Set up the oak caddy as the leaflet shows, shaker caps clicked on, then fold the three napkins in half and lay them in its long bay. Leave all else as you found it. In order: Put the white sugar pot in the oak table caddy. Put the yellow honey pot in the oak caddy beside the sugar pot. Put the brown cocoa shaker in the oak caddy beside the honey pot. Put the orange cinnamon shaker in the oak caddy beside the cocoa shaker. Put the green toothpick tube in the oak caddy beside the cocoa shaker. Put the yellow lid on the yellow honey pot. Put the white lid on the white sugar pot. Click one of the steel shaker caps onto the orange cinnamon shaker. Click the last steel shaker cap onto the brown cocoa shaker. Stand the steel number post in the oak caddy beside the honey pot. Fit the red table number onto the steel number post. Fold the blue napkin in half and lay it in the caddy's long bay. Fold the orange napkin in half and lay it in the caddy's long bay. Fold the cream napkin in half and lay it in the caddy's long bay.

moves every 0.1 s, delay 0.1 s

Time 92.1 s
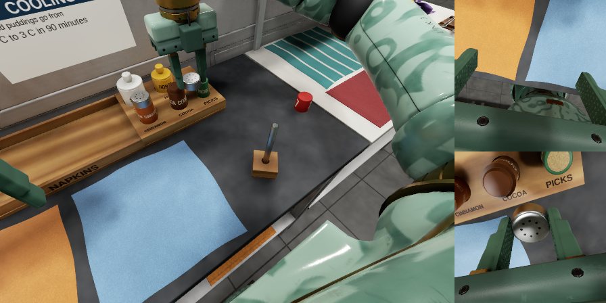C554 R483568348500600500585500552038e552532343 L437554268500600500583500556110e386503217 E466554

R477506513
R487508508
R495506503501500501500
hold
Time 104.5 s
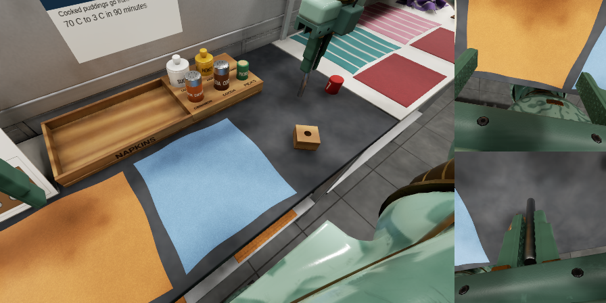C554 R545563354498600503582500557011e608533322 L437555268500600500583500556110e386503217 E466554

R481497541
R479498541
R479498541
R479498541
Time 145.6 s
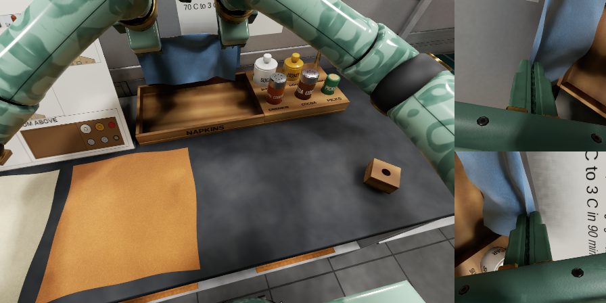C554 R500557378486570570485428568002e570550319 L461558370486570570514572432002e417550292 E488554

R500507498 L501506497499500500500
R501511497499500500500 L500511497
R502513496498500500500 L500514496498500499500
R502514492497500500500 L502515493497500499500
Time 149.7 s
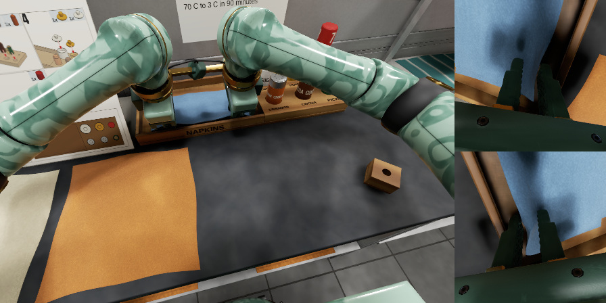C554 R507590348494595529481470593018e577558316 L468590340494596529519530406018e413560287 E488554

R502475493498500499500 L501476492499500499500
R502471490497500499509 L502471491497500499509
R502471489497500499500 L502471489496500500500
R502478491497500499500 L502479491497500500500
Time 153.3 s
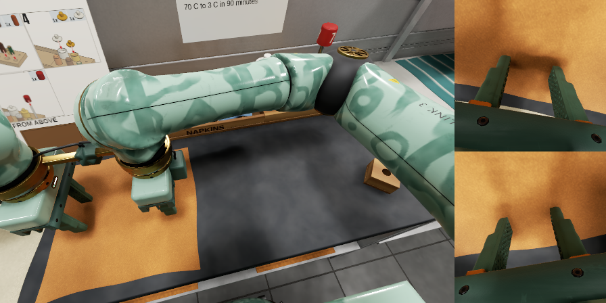C554 R475595294500600500480500598044e543547317 L436595286500600500520500402044e374553252 E488554

R500505500 L500504500
R500503499 L500502500
L500502500
R500502499499500500500
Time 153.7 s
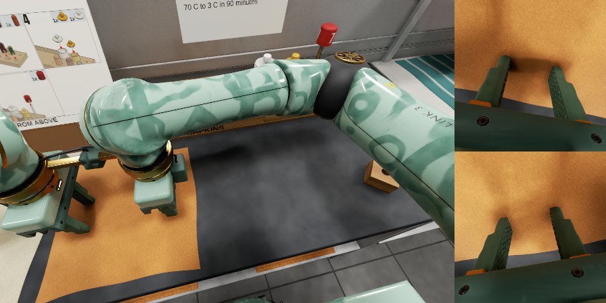C554 R475596294500600501480499598044e543549317 L435597286499600500520500402044e374555252 E488554

hold
hold
R500502499499500500495 L500501500500500500493
R500501499
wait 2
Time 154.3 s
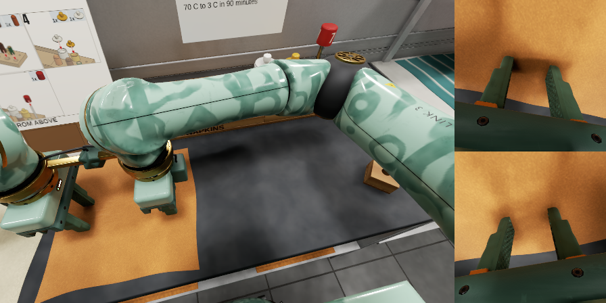C554 R475596294500600501480499598039e543549317 L436597286500600500520500402037e374555252 E488554

R501501499499500500495 L501501500500500500496
hold
hold
hold
R500501498499500500495 L500501499500500499494
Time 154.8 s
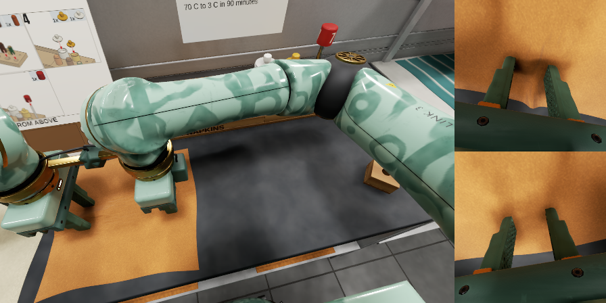C554 R475596295500600501480499598034e543549317 L436597286499600500520500402034e374555252 E488554

Re499505499
hold
hold
hold
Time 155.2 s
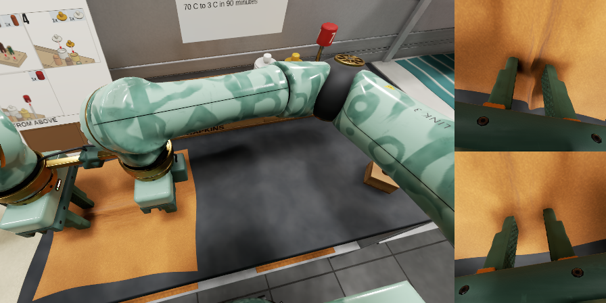C554 R475596294500600500480499598030e543550317 L436597286500600500520500402028e374555251 E488554

R501501499500500500495 L500501499500500500495
hold
R500501498499500499497 L500501500
hold
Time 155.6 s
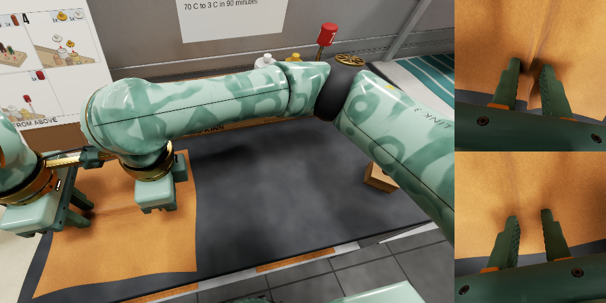C554 R475596294499600501480499598025e543550317 L436597286500600500520500402023e374555251 E488554

hold
R501501499
R501501499499500500496 L500501500500500500495
hold
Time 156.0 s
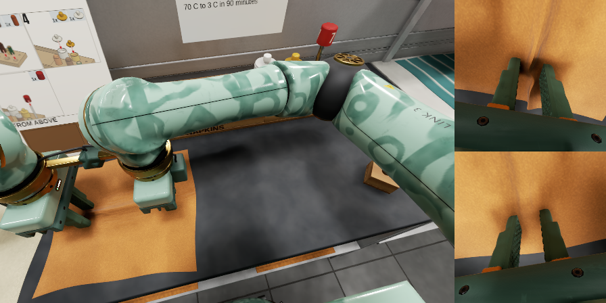C554 R475596294500600500480500598022e542550317 L436597286500600500520500402024e374555251 E488554

hold
hold
R500501498500500500494 L500501499500500500494
hold
hold
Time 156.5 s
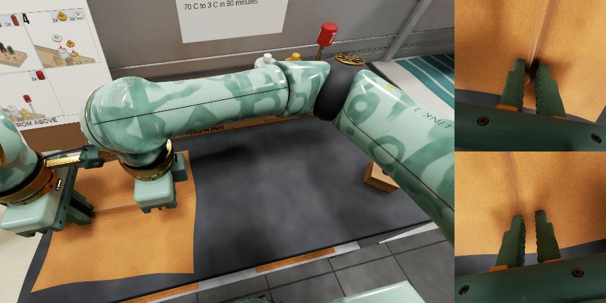C554 R475596294500600501480499598013e543550317 L436597286500600500520500402013e374555251 E488554

hold
R500501499499499500496 L500501500500500500496
hold
hold
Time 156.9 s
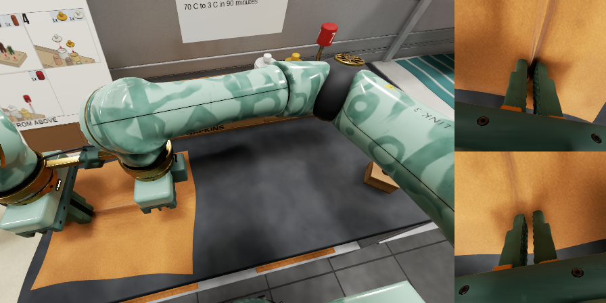C554 R475596295500600500480500598008e543550317 L436597286500600500520500402009e374555251 E488554

hold
R500501498500500500497 L500501499500500500497
hold
R501501498499500500507 L500501499500500500505
hold
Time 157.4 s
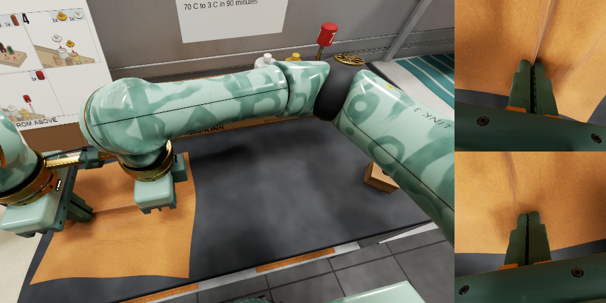C554 R475596294500600501480499598001e543550317 L436597286500600500520500402003e374554251 E488554

R500501500
R500501500500500500497
hold
R500501500500500500507
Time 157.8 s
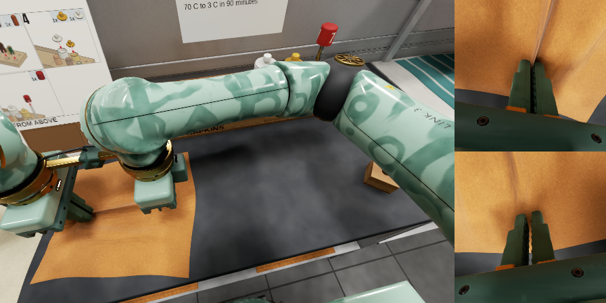C554 R475596294500600500480500598000e543550317 L436597286500600500520500402003e374555251 E488554

L500501500500500500495
R500501500500500500495
hold
hold
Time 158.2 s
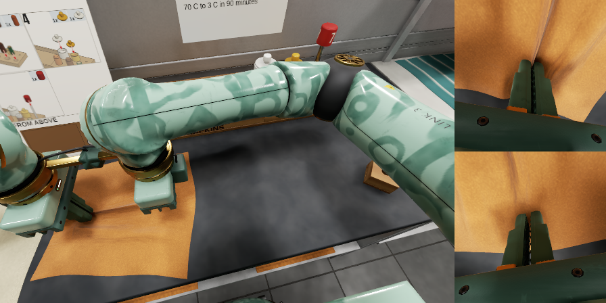C554 R475596294500600500480500598004e543550317 L436597286500600500520500402002e374555251 E488554

hold
hold
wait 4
R500497499
R501493498501500500522
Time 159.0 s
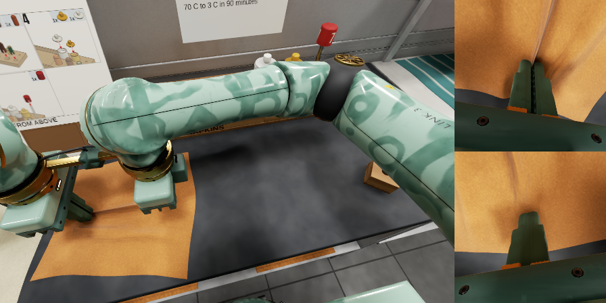C554 R475596294500600500480500598000e543550317 L436597286500600500520500402002e374555251 E488554

R501492497
R501494495500500500540
R501497494499500500522
R501499495500500500500
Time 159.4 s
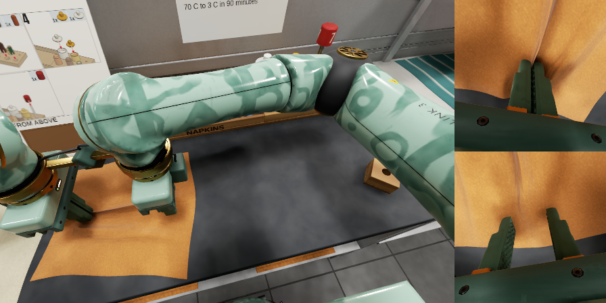C554 R475594293500600501480499598040e542547317 L436597286500600500520500402002e374555251 E488554

R501501497
R500503498
R500506499
R500507500
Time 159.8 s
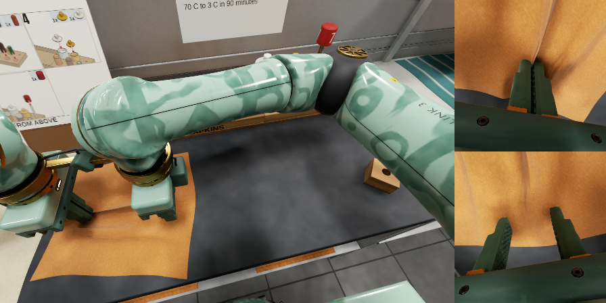C554 R475594291500600501480499598044e542548317 L436597286500600500520500402002e374555251 E488554

R500506500
R500504500
hold
hold
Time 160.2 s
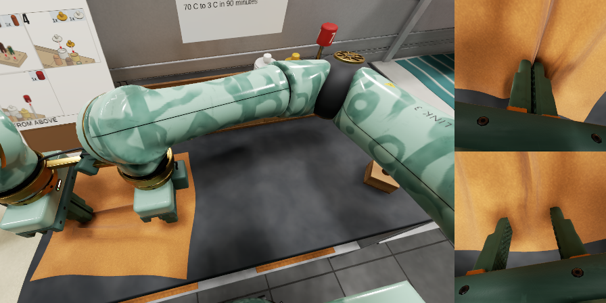C554 R475596291500600501480499598044e542549317 L436597286500600500520500402002e374555251 E488554

R500502500499500500495
hold
hold
hold
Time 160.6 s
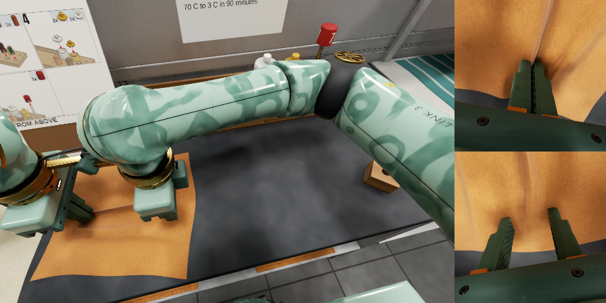C554 R475596292500600501480499598039e542549317 L436597286500600500520500402002e374555251 E488554

R500502499500500500495
hold
hold
R500502499499500499493
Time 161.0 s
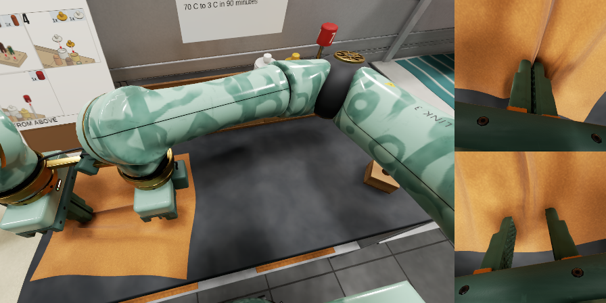C554 R475596292499600502480498598034e542549317 L436597286500600500520500402002e374555251 E488554

hold
R501502498499500500500
R501502498499500500495
hold
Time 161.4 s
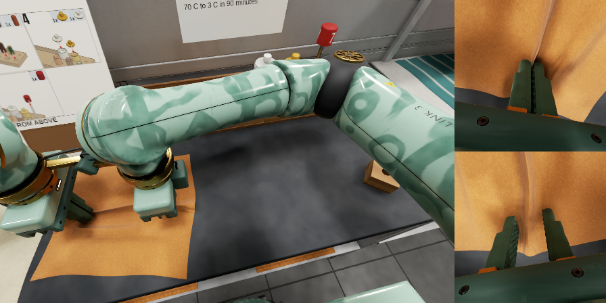C554 R475596292500600502480498598023e542548317 L436597286500600500520500402002e374555251 E488554

R500502499499500500495
hold
hold
R500502498499500500494
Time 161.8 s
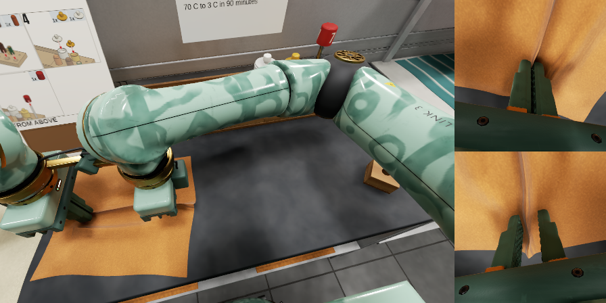C554 R475596292500600501480499598018e542549317 L436597286500600500520500402002e374555251 E488554

hold
R501502498499500500496
hold
hold
